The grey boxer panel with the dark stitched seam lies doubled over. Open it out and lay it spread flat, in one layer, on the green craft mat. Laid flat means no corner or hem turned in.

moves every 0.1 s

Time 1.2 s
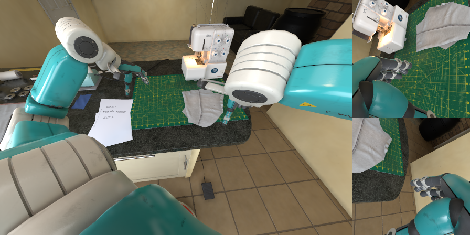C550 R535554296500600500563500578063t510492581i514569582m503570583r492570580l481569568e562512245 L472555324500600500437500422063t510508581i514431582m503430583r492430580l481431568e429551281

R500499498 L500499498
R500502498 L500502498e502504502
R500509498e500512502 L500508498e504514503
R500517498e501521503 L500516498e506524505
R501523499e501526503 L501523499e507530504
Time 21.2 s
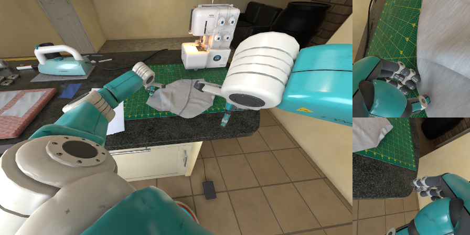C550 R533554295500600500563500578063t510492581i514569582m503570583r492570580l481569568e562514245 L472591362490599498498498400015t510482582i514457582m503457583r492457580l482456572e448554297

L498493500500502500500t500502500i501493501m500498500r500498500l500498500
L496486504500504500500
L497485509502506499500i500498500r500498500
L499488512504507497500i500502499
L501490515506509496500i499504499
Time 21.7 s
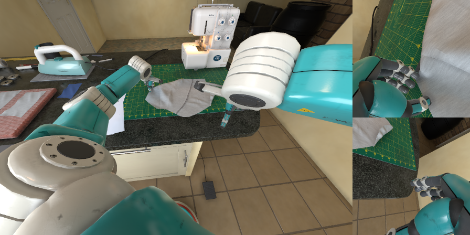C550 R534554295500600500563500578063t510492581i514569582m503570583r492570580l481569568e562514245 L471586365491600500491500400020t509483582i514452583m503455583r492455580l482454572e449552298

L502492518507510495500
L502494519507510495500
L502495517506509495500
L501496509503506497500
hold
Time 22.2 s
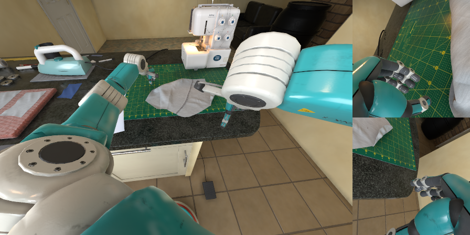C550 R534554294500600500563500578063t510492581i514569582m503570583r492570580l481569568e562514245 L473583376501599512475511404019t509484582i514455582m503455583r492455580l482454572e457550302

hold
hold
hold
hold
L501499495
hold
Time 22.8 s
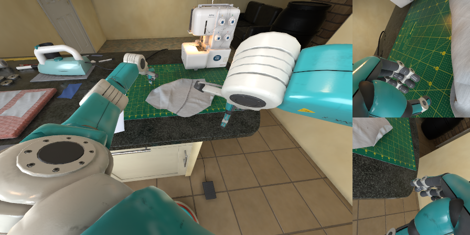C550 R534554294500600500563500578063t510492581i514569582m503570583r492570580l481569568e562514245 L473583376501599512474511404019t509484582i514455582m503455583r492455580l482454572e457550302

hold
hold
L511497493499494501500
L523496489497487502500
L528497488497482503500
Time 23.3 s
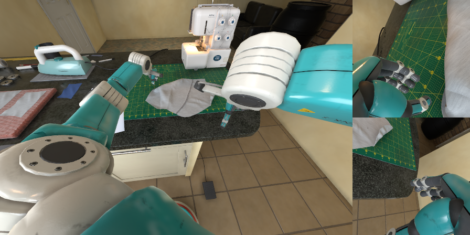C550 R534554294500600500563500578063t510492581i514569582m503570583r492570580l481569568e563514245 L477583374498600509483509402019t509484582i514455582m503455583r492455580l482454572e457551302

L529498488497481503500
L529501488496481502500
L528505488495482501500
L525509488494483501500
L521512489495485501500
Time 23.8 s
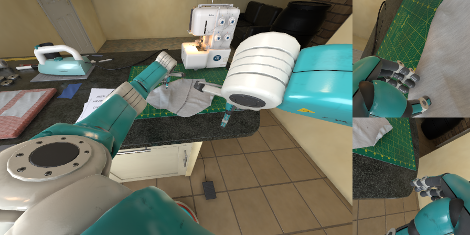C550 R533554294500600500563500578063t510492581i514569582m503570583r492570580l481569568e562514245 L491585369493600499516500401019t509484582i514455582m503455583r492455580l482454572e470552303

L514513491497491501500
L506512493
L502509494
L503505493
L508501488
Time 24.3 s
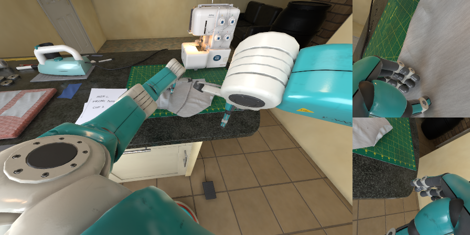C550 R533554294500600500563500578063t510492581i514569582m503570583r492570580l481569568e562514245 L495591367492600496524498403019t509484582i513455582m503455583r492455580l482454572e475554303

L512500483
L515500481500499500500
L516500480500498500500e501504498
L516500480i501501501
L514500482499499500500
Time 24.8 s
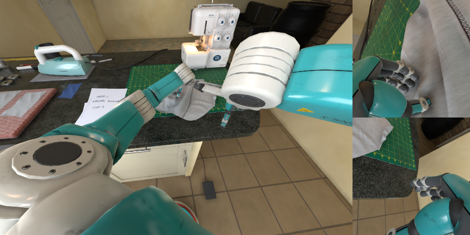C550 R533554295500600500563500578063t510492581i514569582m503570583r492570580l481569568e562514245 L502591359492600497526499403019t509484582i513454582m503455583r492455580l482454572e474557302

L509500488
Li501503500
hold
L500501497i501503499
Li500503499
hold
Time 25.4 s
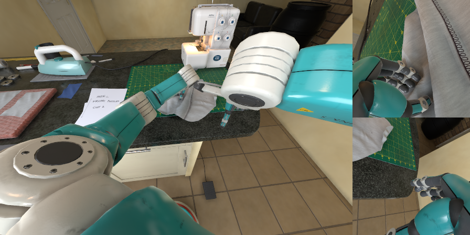C550 R533554295500600500563500578063t510492581i514569582m503570583r492570580l481569568e562514245 L506590356492600496526498404018t509484582i514455583m503455583r492455580l482454572e475558301

hold
L498489498500501500500t500502500i500499500m500498500r500498500l500498500
L495478500500503499500
L488476505501506499500i500498500m500498500
L480480510501510500500i500498500
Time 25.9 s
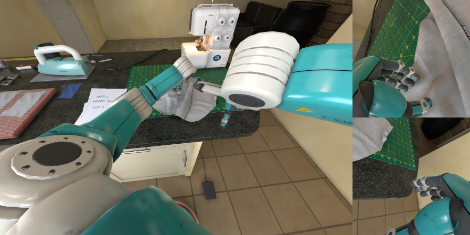C550 R533554294500600500563500578063t510492581i514569582m503570583r492570580l481569568e562514245 L502583358492600497520499402022t509485582i514454583m503453583r492453581l482452572e471556302

L472487515502514499500
L466494518502516499500
L463499519502517499500
L463502519503518499500
L466504517503517499500
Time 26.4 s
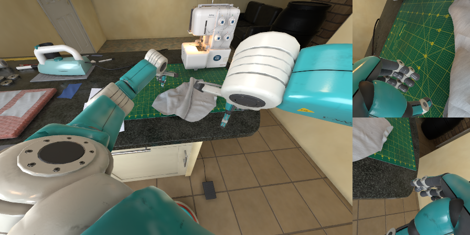C550 R533554294500600500563500578063t510492581i514569582m503570583r492570580l481569568e562514245 L487582368494600502493502400022t509485582i514453583m503453583r492453581l482452572e460552302

L471505513503514499500
L483502507502508500500
hold
hold
hold
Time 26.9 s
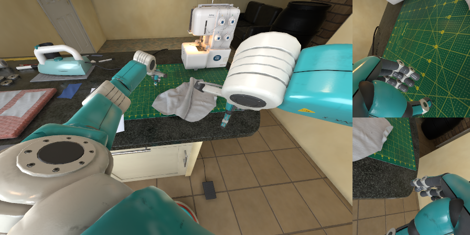C550 R534554294500600500563500578063t510492581i514569582m503570583r492570580l481569568e562514245 L479583372495600505480504402022t509485582i514453583m503453583r492453581l482452572e458551302

hold
L506498494499493500500t501508500i500492500m500492500r500492500l500493500
L512497491499485500500
L515497490499482500500
L515497490500482500500t500503500l500497500
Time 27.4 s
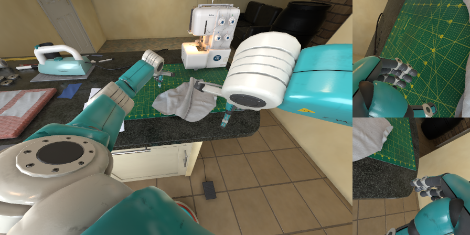C550 R534554294500600500563500578063t510492581i514569582m503570583r492570580l481569568e562514245 L483583370494600503497503400037t510492582i514446583m503446583r492446581l482445572e460552302

L514496490500481500500
L513496490500481499500
L514498490499482499500
L515500490499482500500
L515503490499482500500
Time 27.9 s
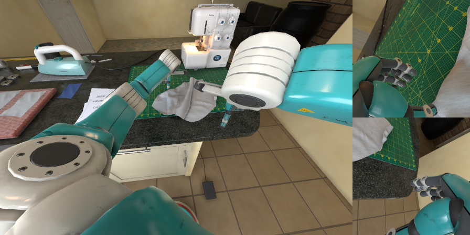C550 R533554294500600500563500578063t510492581i514569582m503570583r492570580l481569568e562514245 L491582366495600499534501406038t510493582i514445583m503445583r492445580l482444572e468553303

L514505490499483500500
L511509492499487500500
L507512493500491500500
L504513494500496500500
L502512495
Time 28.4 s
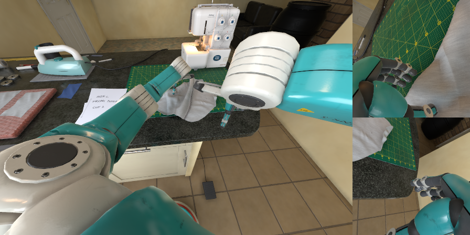C550 R533554294500600500563500578063t510492581i514569582m503570583r492570580l481569568e562514245 L496588363495600497549500413038t510493582i514445583m503445583r492445580l482444572e476554303

L500507497
hold
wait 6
Lt500494500i500505500m500505500r500505500l500504500
hold
Li500505500m500505500r500505500
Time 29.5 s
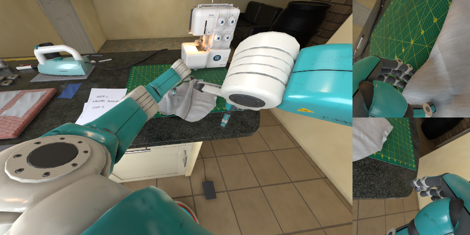C550 R533554294500600500563500578063t510492581i514569582m503570583r492570580l481569568e562514245 L496590364495600497549500413032t510490582i514449583m503448583r492448581l482447573e476554302

Lt500495500i500505500m500505500r500505500l500503499
Lt500496500i500505500m500505500r500506500l500503500
Lt500496500i500505500m500505500r500506500l500504500
Lt500496500i500505500m500505500r500506500l500505500
Lt500495500i500505500m500505500r500506500
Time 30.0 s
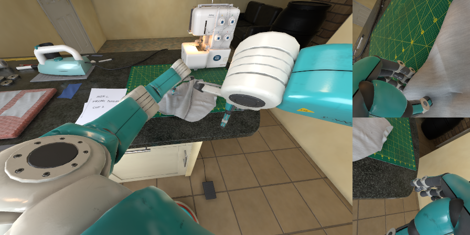C550 R533554294500600500563500578063t510492581i514569582m503570583r492570580l481569568e562514245 L496590364495600497549500413019t510484582i514455583m503455583r492456581l482452572e476554302

Li500505500m500505500r500506500l500505500
Lt500495500i500505500m500505500r500506500l500505500
Lt500495500i500505500m500505500r500506500l500505500
Lt500495500i500506500m500505500r500506500l500505500
Lt500495500i500506500m500505500r500506499l500505500
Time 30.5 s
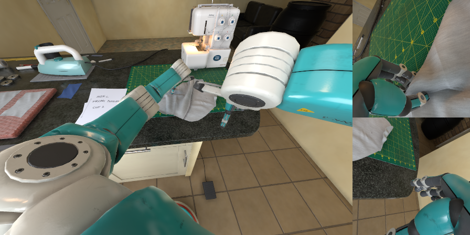C550 R533554294500600500563500578063t510492581i514569582m503570583r492570580l481569568e562514245 L496590364495600497549500413005t510478582i514463583m503463583r492465581l482459572e476554302

Lt500494500i500506499m500506500r500506499l500505500
Lt500494500i500507498m500506500r500505499l500505500
Lt500492500m500506500l500505500
Lt500490498i499506498l500505500
Lt502478491i497510496m501507496l501505500
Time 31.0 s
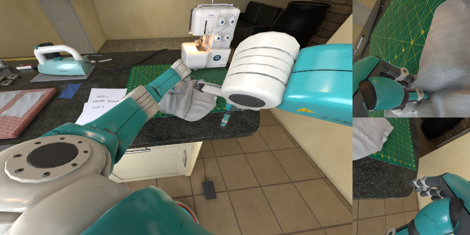C550 R533554294500600500563500578063t510492581i514569582m503570583r492570580l481569568e562514245 L496590364495600497549500413000t510477584i516466583m502467585r491471580l481466572e476554302

Lt505461477i495520489m502513492
Lt509453462i495527481m503517488
L499499497
Lm503517489
hold
Li495527482
hold
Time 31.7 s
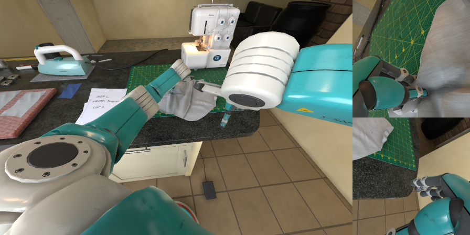C550 R533554295500600500563500578063t510492581i514569582m503570583r492570580l481569568e562514245 L496589364495600497549500413000t511474583i515465583m502469584r491472580l482470572e476554303

L499497498
L498491498502500501500
L497484499505500502500
L494480501507500504500
L492480502507500504500
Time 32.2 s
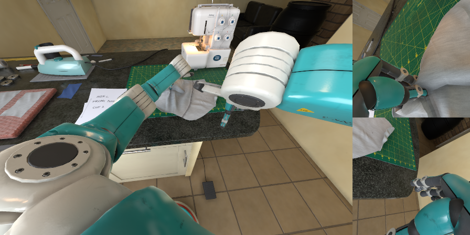C550 R533554294500600500563500578063t510492581i514569582m503570583r492570580l481569568e562514245 L494584365492600503549507413000t511474583i515465583m502469584r491472580l482470572e474554303

L489483505507500504500
L486487507507500504500
L485490508507500504500
L486492507506500503500
L491494503504500502500
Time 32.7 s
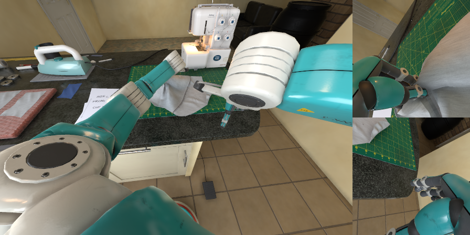C550 R533554294500600500563500578063t510492581i514569582m503570583r492570580l481569568e562514245 L487578370485598515548521415000t511474583i515465583m502469584r491472580l482470572e471552303

hold
hold
hold
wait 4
L504502493499500499500e503498501
L509506489498500499500e503500500
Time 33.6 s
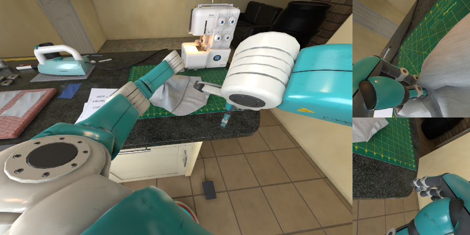C550 R533554294500600500563500578063t510492581i514569582m503570583r492570580l481569568e562514245 L487578370485598516548521415000t511474583i515465583m502469584r491472580l482470572e470552303

L511508486497500499500t508456463
L511508486496500498500
L510508486496500497500
L510509487496500497500
L509509488496499497500
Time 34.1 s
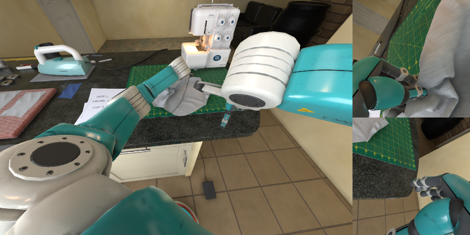C550 R533554294500600500563500578063t510492581i514569582m503570583r492570580l481569568e562514245 L493583364488599510549514414000t511474583i515465584m502469584r491472580l482470572e471555303

L508510489496499498500
L507510490496500498500
L505509491496500498500i495528481
L502505494
hold
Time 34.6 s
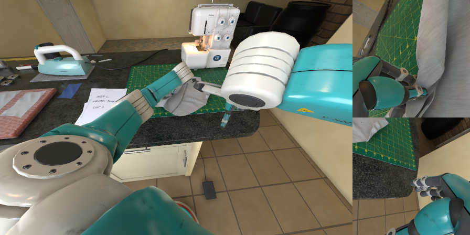C550 R533554294500600500563500578063t510492581i514569582m503570583r492570580l481569568e562514245 L496588360492600502550506413000t511474583i515465584m502469584r491472580l482470572e472557302

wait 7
Lm503515490
L499498498t505464475i496521488m502509493r499496501l500498500
L499497498t501482491i499504497m500495498r499488502l497487502
L499496498t499505498i499489500m500485499r499482501l498482500
L499495498500501500500t498515499i499486499m500486499r501486500l500484500
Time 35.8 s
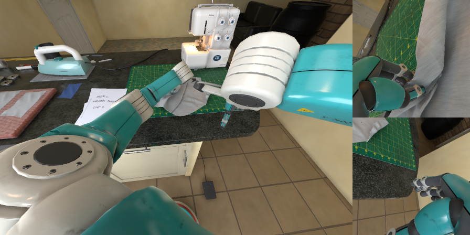C550 R533554294500600500563500578063t510492581i514569582m503570583r492570580l481569568e562514245 L496587360492600502550506413002t511471581i515459584m502460583r490459581l480457574e472556302

L499495498t498519499i498488498m502486499
L499494498500502500500t499514500i499494499m501493499r501495499l501495499
L499492498500503500500t500505500i500500499m501498500
L498489499500504500500t500500501i500502500
L497487499500505499500
